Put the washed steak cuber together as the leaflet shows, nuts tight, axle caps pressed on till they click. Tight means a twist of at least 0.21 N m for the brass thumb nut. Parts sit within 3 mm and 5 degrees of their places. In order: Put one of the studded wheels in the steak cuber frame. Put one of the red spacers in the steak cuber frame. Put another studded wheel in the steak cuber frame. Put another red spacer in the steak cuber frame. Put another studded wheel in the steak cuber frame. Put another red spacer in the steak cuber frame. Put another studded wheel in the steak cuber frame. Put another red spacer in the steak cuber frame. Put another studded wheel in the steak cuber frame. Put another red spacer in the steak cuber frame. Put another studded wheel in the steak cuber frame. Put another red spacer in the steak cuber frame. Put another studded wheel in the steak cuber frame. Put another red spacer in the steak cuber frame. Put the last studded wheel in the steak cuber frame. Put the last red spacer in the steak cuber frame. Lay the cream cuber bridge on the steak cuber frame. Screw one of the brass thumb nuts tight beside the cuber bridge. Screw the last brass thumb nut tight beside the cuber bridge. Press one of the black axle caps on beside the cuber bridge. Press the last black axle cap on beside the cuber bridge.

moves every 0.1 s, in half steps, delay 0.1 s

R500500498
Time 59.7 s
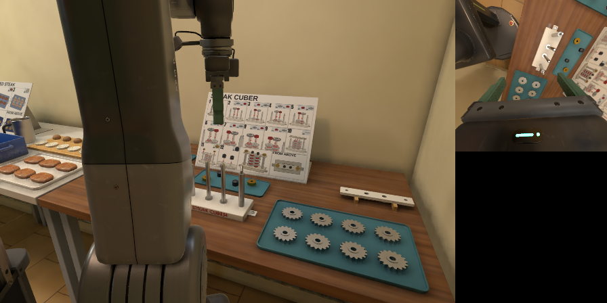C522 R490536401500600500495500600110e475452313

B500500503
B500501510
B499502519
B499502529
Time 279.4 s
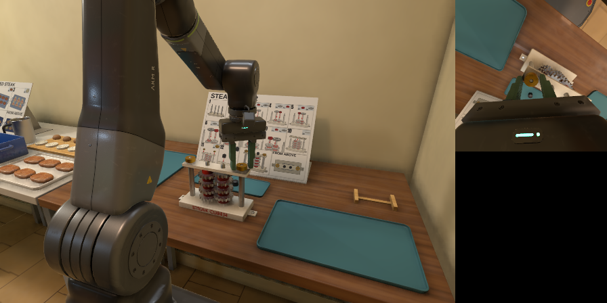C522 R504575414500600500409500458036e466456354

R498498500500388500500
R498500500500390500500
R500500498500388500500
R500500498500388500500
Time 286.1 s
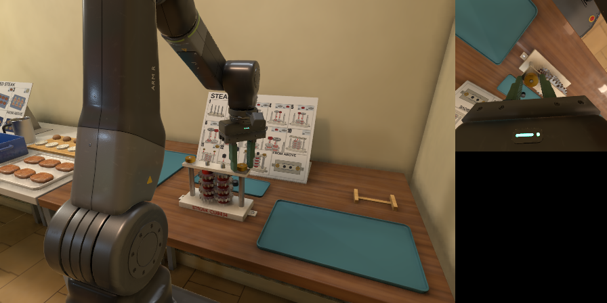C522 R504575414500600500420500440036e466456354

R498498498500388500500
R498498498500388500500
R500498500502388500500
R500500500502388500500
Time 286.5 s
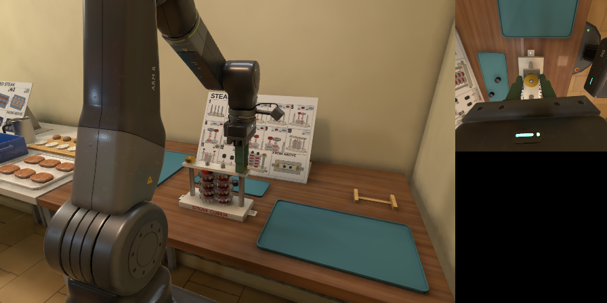C522 R504575414500600499492499400036e466456354

R500500498500388500500
R498500498500396498482
R498498500500436500500
R500498498500478500500
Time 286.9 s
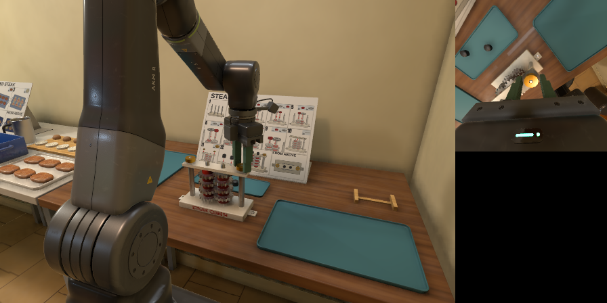C522 R504575414500600500564500423036e466456354

hold
hold
hold
hold
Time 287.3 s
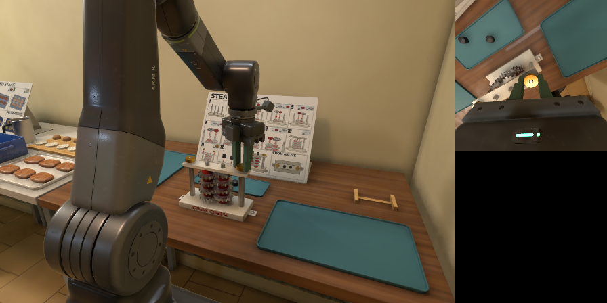C522 R504575414500600500567500426027e466456354

hold
R498498498500546500504
R498500498500594500500
R498500498500610500500
R498500500500612500500
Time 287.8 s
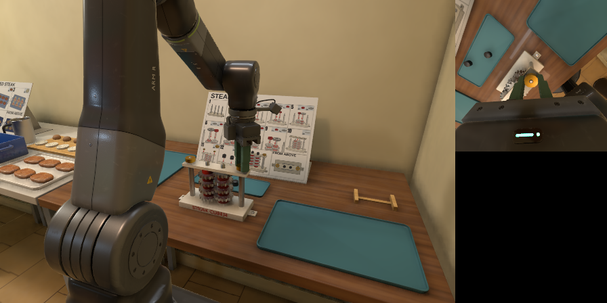C522 R504575414500600500518500402027e466456354

R498500500500612500500
R500500500500612500500
R500500500500612500500
R500500500500612500500
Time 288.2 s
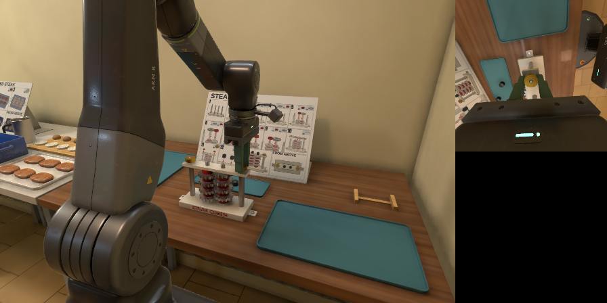C522 R504575413500600500438500421027e466456354

R500500500500612500500
R500500500500612500500
R500500500500612500500
R500500502500612500500
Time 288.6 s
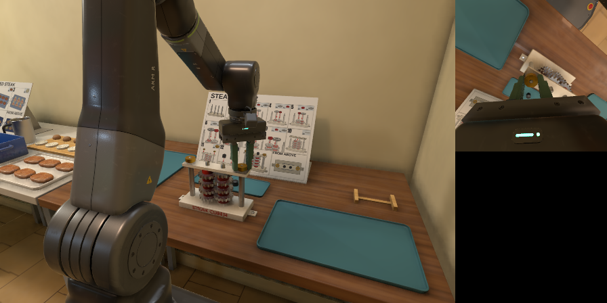C522 R504575413500600500400500494027e466456354

R500500502500612500500
R500500500500612500500
R502500500500612500500
R502500500500612500500
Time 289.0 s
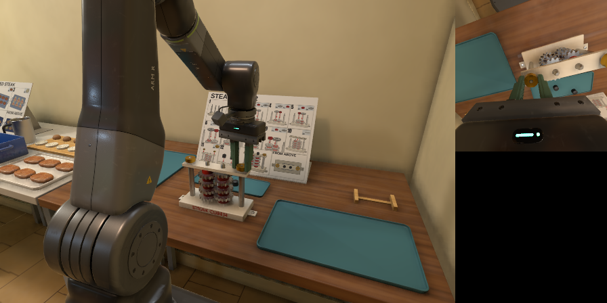C522 R503575413500600500429500571027e466456354

R502500500500612500500
R502500500500612500500
R502500500500612500500
R502500500500612500500
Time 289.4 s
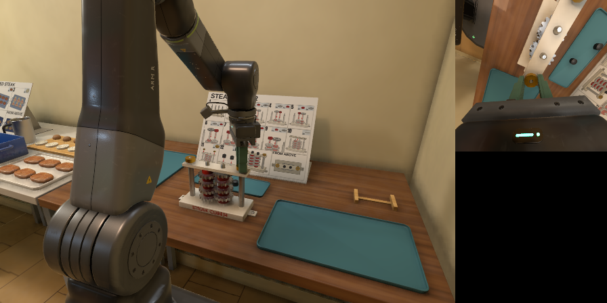C522 R503575414500600500506500600027e466456354

R502500500500612500500
R502500498500612500500
R502500498500612500500
R502500498500612500500
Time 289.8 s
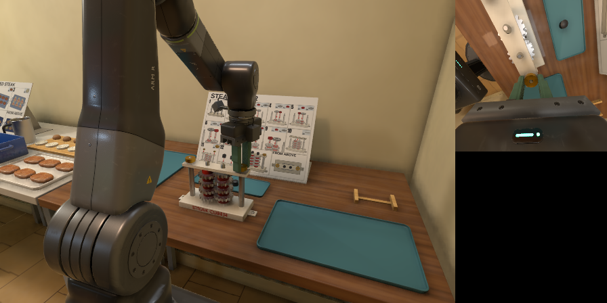C522 R503575414500600500579500562027e466456354

R502500498500612500500
R500500498500606500510
R500500498500566500509
hold
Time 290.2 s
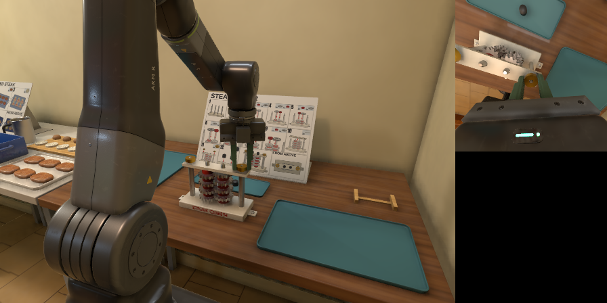C522 R504575414500600500600500496033e466456354

R500500498500504500500
R500498498500492500500
R500498500500452500500
R500498500500410500500
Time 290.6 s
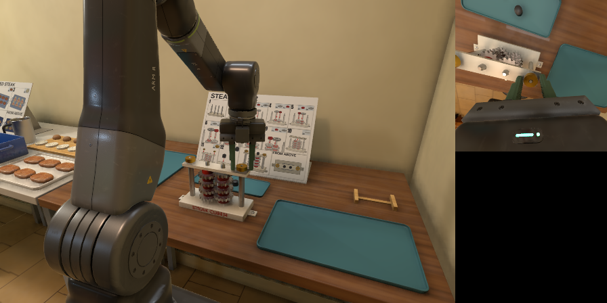C522 R504575414500600500600500510036e466456354

R498500498500392500500
R498500498500390500500
R500498500500388500500
R500498500500388500500
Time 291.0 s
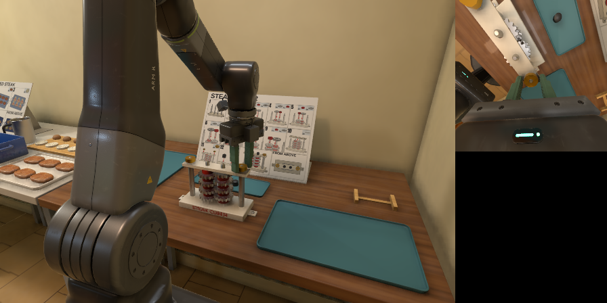C522 R504575414500600500560500580036e466456354

R500500498500388502500
R500500498500388502500
R500500500500388500500
R498498500500388500500
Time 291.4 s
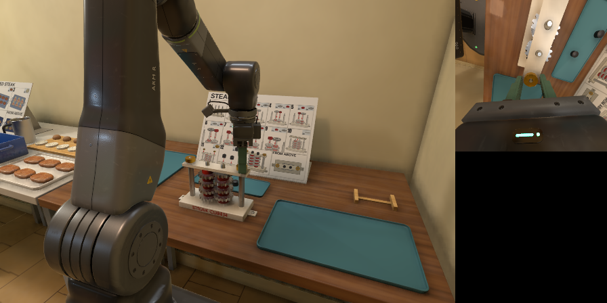C522 R504575414500600500480500598036e466456355

R498498498500388500500
R500500498500388500500
R500500498500388500500
R500500500500388500500
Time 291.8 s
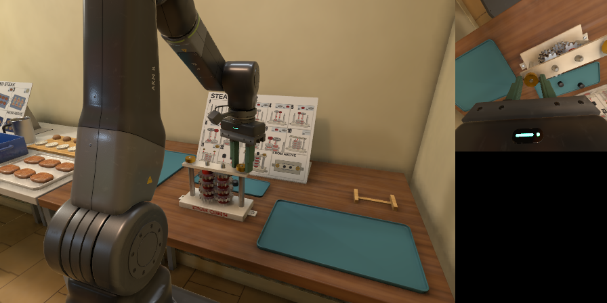C522 R504575414500600500413500550036e466456354

R498498498500388500500
R498498498500388500500
R500498498500388500500
R500500500500388500500
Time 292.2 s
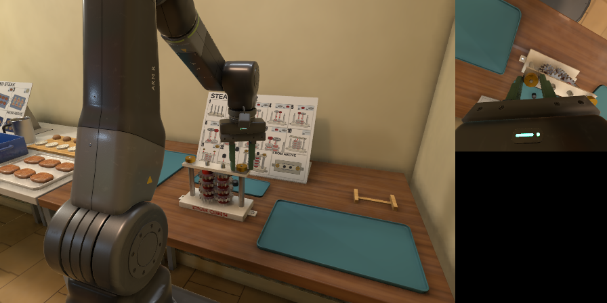C522 R504575413500600500405500468036e466456354

R500500500500388500500
R498500500500388500500
R498498498500388500500
R500498498500388500500
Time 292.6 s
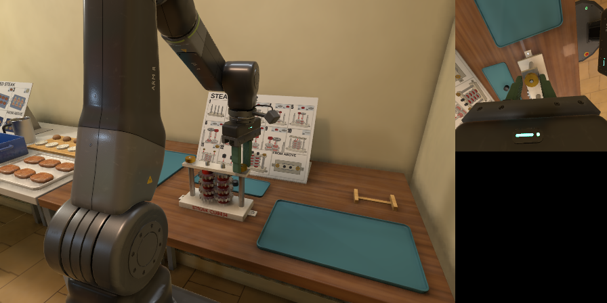C522 R504575414500600500461500408036e466456354

R500500498500388500500
R500500500500388500500
R500498500500388500500
R500498498500396500494
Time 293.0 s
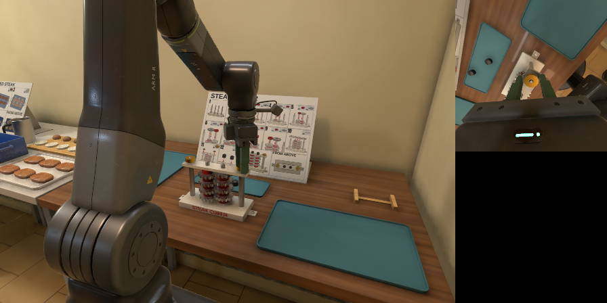C522 R504575414500600500543499410036e466456354

R498500498502436500500
R498500498502478500500
R500498498500496500494
hold
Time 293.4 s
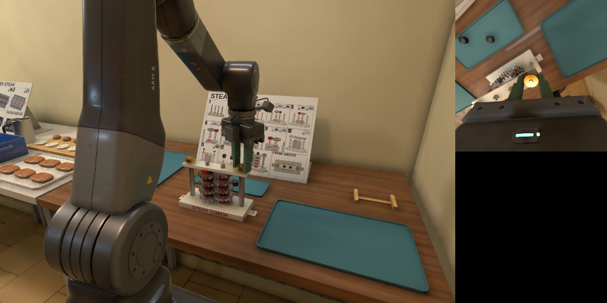C522 R504575414500600500567500426027e466456354

R500498500500502500494
hold
R500498500500500500494
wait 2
R500498500500544500500
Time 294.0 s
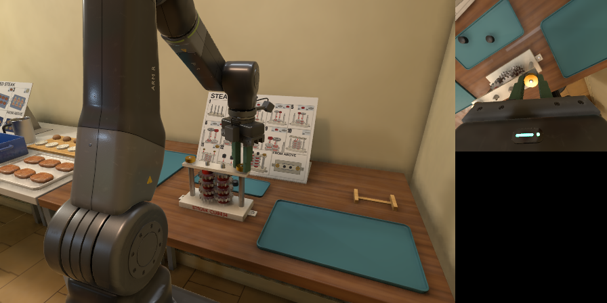C522 R504575414500600500567500426027e466456354

R500500500500590500500
R500500500500606500500
R500500500500608500500
R500500500500608500500
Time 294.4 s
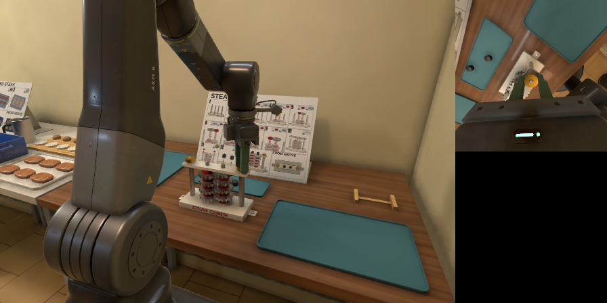C522 R504575414500600500511500401027e466456354

R500500500500608500500
R500500500500608500500
R500500500500608500500
R500500500500608500500
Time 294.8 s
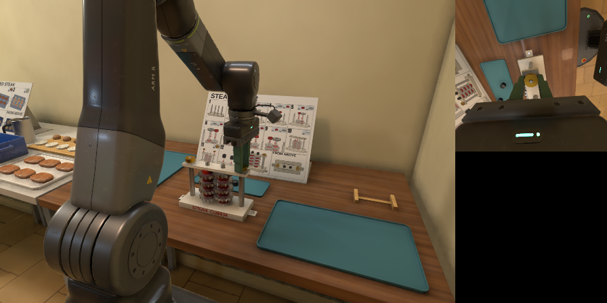C522 R504575413500600500436500423027e466456354

R500500500500608500500
R500500500500610500500
R500500500500610500500
R500500500500608500500
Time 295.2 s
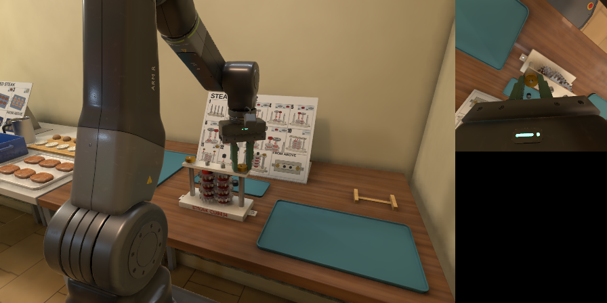C522 R504575413500600500400500494027e466456354

R500500500500608500500
R500500500500608500500
R500500500500608500500
R500500500500608500500
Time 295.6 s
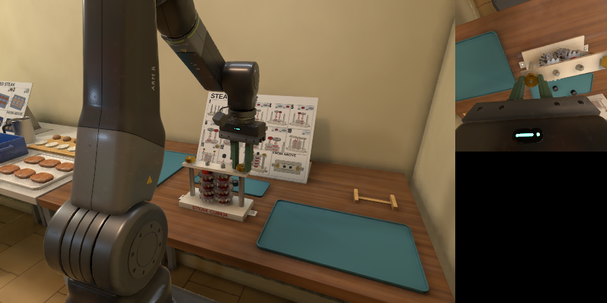C522 R504575413500600500427500568027e466456354

R500500500500608500500
R500500500500610500500
R500500500500604500500
R500500500500566500494
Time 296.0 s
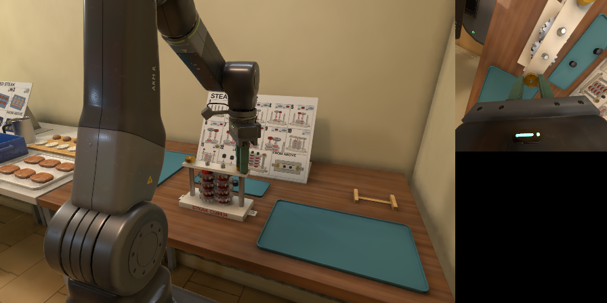C522 R504575413500600500498500600030e466456355

R500500500500524500494
R498498500500504500504
hold
hold
